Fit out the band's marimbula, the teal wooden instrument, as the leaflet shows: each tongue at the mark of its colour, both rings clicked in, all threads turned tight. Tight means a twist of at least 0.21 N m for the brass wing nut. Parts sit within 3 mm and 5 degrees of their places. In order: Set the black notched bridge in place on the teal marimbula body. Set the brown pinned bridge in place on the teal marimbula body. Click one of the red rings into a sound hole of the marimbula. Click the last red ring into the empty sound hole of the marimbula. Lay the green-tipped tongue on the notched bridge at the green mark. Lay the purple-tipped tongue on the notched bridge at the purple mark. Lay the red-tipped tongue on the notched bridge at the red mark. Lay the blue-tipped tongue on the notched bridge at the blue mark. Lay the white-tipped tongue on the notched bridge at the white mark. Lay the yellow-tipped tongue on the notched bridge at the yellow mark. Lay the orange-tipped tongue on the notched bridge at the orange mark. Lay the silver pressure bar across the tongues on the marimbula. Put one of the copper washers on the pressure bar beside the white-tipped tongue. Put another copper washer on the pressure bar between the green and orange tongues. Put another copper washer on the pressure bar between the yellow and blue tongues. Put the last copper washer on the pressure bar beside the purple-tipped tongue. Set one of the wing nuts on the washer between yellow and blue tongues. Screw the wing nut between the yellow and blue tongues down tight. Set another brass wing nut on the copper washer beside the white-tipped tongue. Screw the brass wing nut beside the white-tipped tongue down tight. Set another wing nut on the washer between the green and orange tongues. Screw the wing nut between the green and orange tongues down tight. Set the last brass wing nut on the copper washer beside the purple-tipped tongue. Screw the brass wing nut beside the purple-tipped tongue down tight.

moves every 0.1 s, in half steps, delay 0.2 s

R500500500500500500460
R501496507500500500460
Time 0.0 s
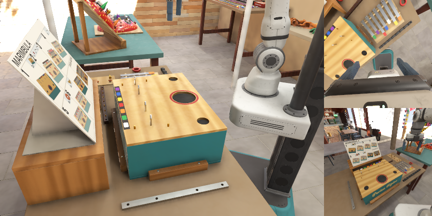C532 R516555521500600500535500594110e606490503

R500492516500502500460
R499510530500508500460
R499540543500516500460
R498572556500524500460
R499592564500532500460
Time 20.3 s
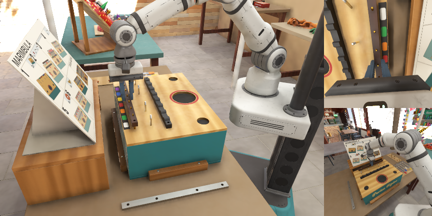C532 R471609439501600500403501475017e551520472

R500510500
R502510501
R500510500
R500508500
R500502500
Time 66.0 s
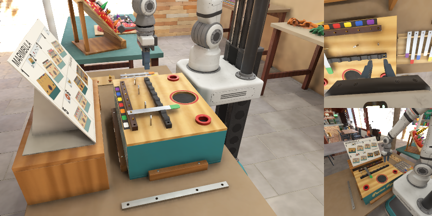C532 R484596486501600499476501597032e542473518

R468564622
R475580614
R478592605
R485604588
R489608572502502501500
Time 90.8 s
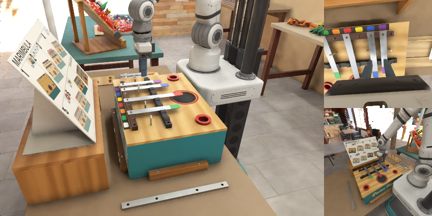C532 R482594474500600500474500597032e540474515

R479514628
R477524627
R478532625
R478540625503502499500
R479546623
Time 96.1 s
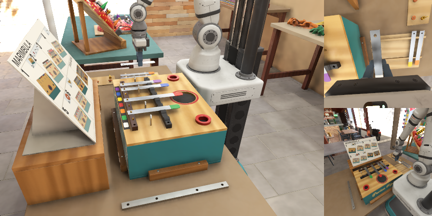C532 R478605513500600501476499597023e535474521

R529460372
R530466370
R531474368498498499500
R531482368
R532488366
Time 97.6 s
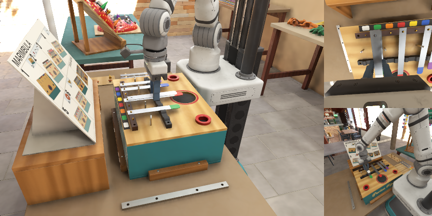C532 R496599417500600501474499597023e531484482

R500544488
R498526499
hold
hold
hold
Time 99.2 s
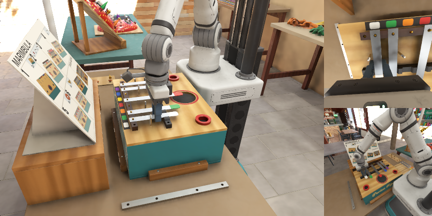C532 R497611413500600501474499597023e528490473

hold
R502496501
R500482500
R499462502
R497436510
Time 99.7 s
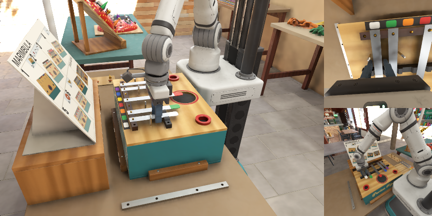C532 R497610413500600501474499597032e528490474

R494422527
R487426564
R479442598
R473460622
R471472628500500500500
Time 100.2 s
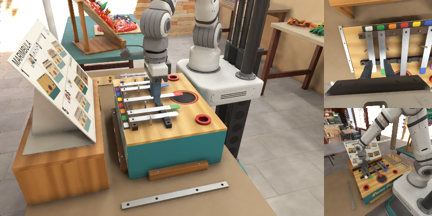C532 R495594425499600501474499597032e533481489

R470484630
R469492632
R468498634
R470502635502502501500
R471506633
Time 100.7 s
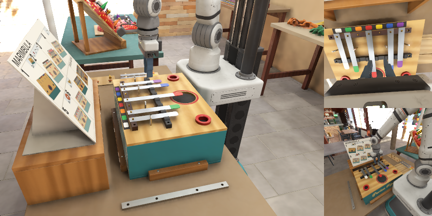C532 R488590458500600500474500597032e539474510

R471512633
R469516632
R468518634
R469522632
R471526633
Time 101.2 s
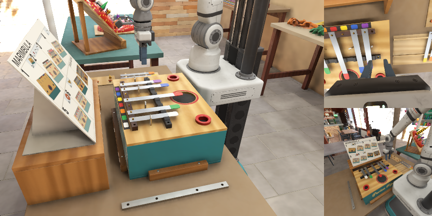C532 R482593491500600499475501597032e545473521

R469530632503502499500
R470534630
R471540628
R471544628
R471550626
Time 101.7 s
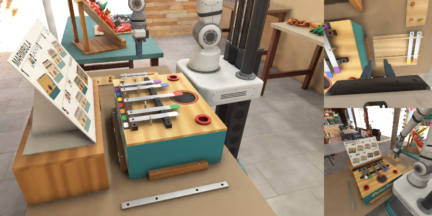C532 R475601524500600499476501597032e537473524

R472558624
R474570616
R475578610
R480588597502502501500
R483594580
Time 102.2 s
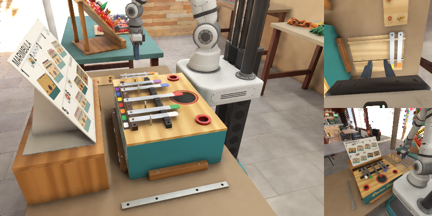C532 R469616554501600499476501597032e517480537

R488592555
R493582533
R498566515
R499548506
R499526502
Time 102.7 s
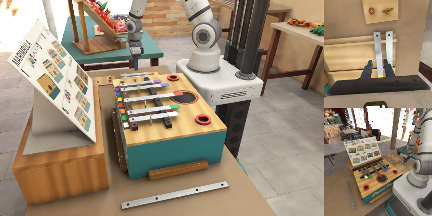C532 R467637567500600499477501597032e498492551

hold
hold
hold
R500512500
R501524498
R501532498
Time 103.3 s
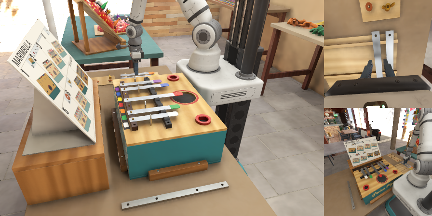C532 R467640567500600500477500597032e495495552

R498530499
R500526500502500501500
R500522500
R500512500
R500504500
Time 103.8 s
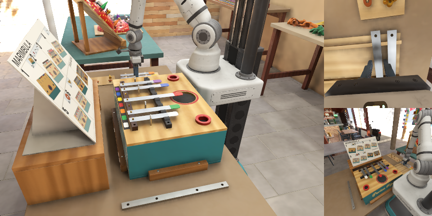C532 R467648567500600500477500597032e490500555

R500500500
hold
R500500500500500500468
hold
hold
hold
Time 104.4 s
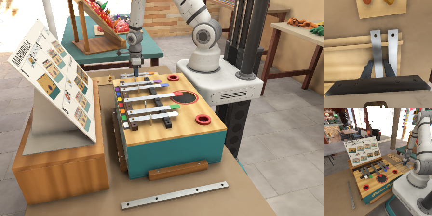C532 R467649567500600500477500597024e489501555

hold
R500498500
R500494500
R500480500
R501464498
R502438492
R505416480
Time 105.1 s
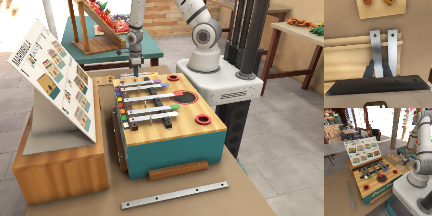C532 R467646567500600500477499597023e492498553

R508400457
R512398433
R517404413
R520414399498498499500
R522424391
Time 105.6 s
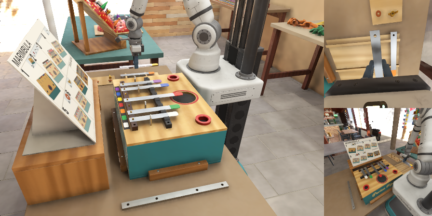C532 R468624556499600501477499597023e512482538

R523432385
R524440380
R523446378
R524452376498498499500
R525456374
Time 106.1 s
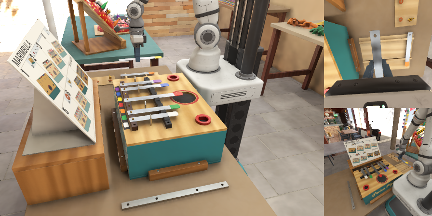C532 R474606528499600501476499597023e533474524

R527460371
R525466370
R526472368497498498500
R526478368
R525486365
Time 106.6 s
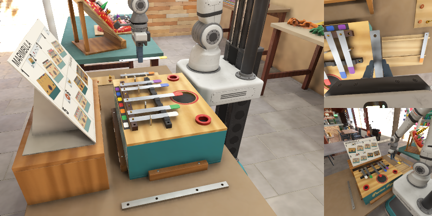C532 R479596496499600502475498597023e542473519

R525496365
R526512372
R523526385
R516546415
R510560446
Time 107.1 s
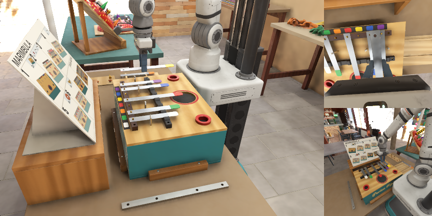C532 R485595463500600501475499597023e536475508

R505558475
R502546492
R500526500
hold
hold
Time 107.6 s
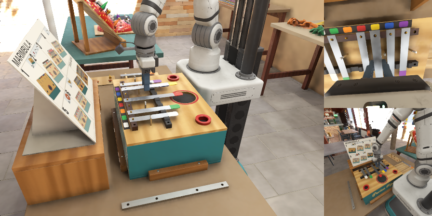C532 R487607454500600500474500597023e529479498

hold
R500504500
R500510500
R500514500
R500514500
R500514500
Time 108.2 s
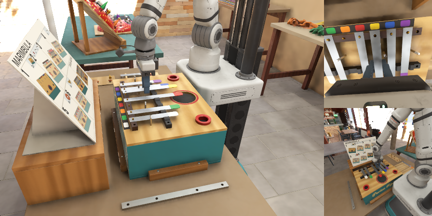C532 R487609454500600500474500597023e527479497

R500512500
hold
hold
R500502500500500500510
R500502500500500500509
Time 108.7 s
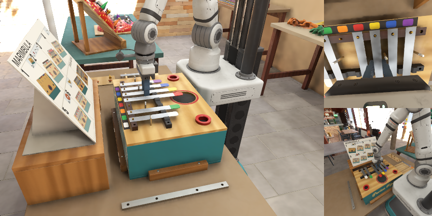C532 R487611454500600500474500597023e526480495

hold
hold
R500496500
R500480500
R499458502
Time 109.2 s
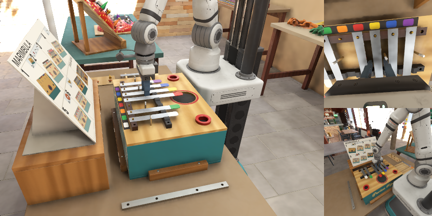C532 R487612454500600500474500597032e526480495

R500432509
R495414520
R488418558
R480438597
R476468624500502500500
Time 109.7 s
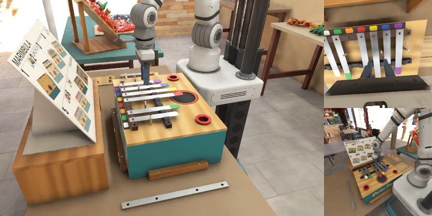C532 R486595459500600500474500597032e536475507

R474494632
R472516636
R471526637
R472534636
R473540634
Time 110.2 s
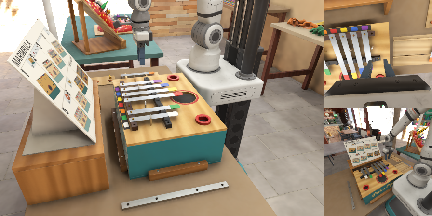C532 R480594492500600499475501597032e543473520

R474546632
R474550632
R475552630504502500500
R475556630
R474558628
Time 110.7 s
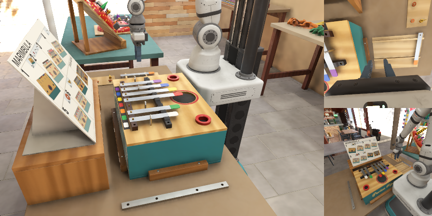C532 R474605525500600499476501597032e533474524

R474562628502500501500
R476566624
R477570622
R478572616
R479574607
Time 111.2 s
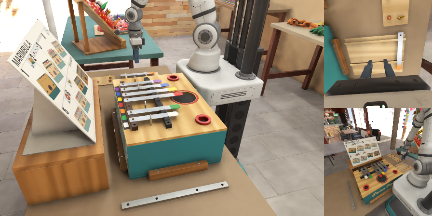C532 R469620556500600499476501597032e513482539

R482572589
R487566568
R493556542
R496546519502502501500
R500526504
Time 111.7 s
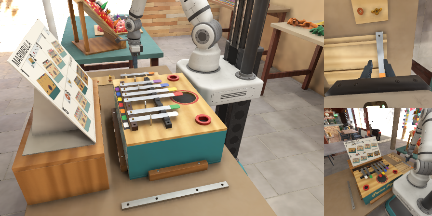C532 R465637576500600499476501597032e499494556

R499510502
hold
hold
R500512500
R500524500
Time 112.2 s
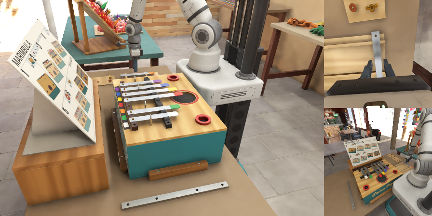C532 R465640577500600500477500597032e496497558

R500532500
R500530500
R501526498
R500522500
R500514500
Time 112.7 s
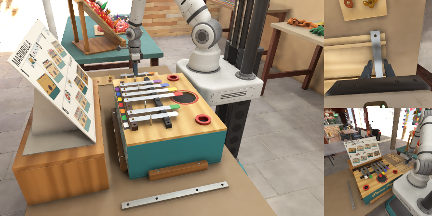C532 R465647577500600500477500597032e492501560

hold
hold
hold
R500500500501498498468
hold
R500500500500500500500
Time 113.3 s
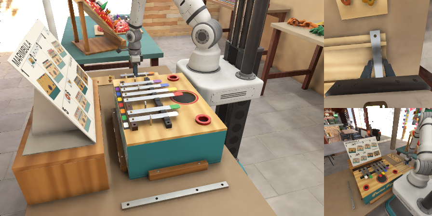C532 R465649577500600500477500597032e491503561

hold
hold
hold
hold
hold
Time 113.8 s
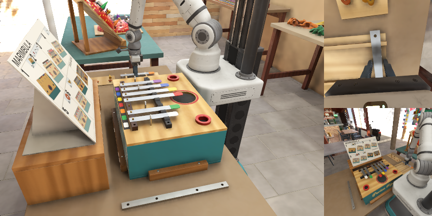C532 R465649577500600500476500597026e491503561

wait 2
R500498500
R500496500
R500488500
R500472500
R501450494
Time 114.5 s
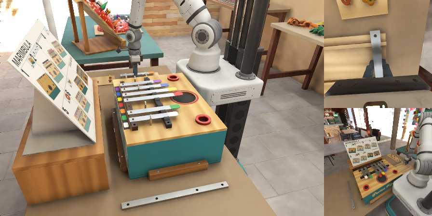C532 R465648577500600500476500597023e491502561

R504426484
R507410463
R513402436
R518408411
R521418397
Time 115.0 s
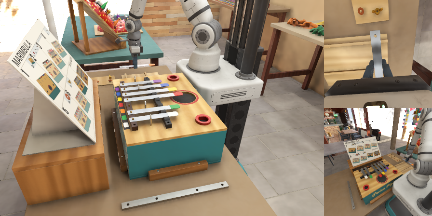C532 R466630570500600501477499597023e504489549

R523428389
R524436383498498499500
R525442379
R526448377
R527452375
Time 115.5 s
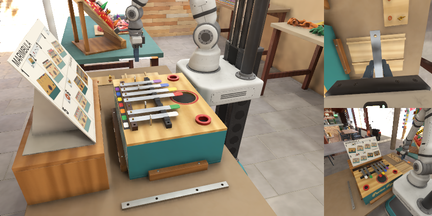C532 R471611542500600501476499597023e523477530

R529458372
R527462371
R527464371
R526468368
R529470367
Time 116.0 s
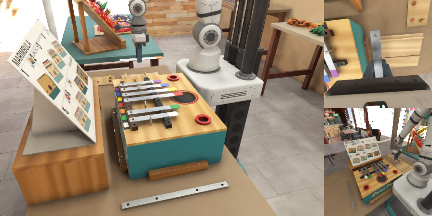C532 R477601510500600502476498597023e539473521

R527474366498498499500
R527478366
R527482366
R527486366
R528492364
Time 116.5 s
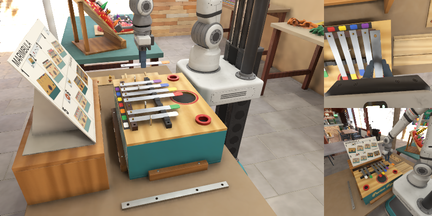C532 R484594477500600502475498597023e540473515

R528500364
R527510366497498498500
R525520374
R522536395
R515554428
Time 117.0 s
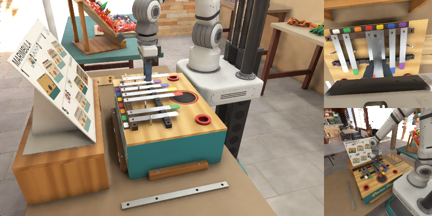C532 R490595444500600501474499597023e534477499

R508560461
R501552482
R500536496
hold
R500504500
